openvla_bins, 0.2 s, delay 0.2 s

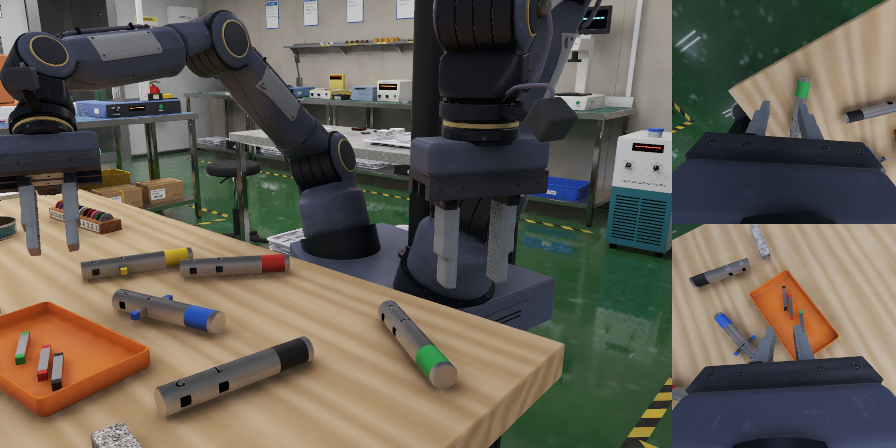R -299 17 599, 25 90 -35, -92 12 -37, 26. L 125 42 519, 1 96 27, -97 8 -25, 40. Camera 1132, -1 -96 -27

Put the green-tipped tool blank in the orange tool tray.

done
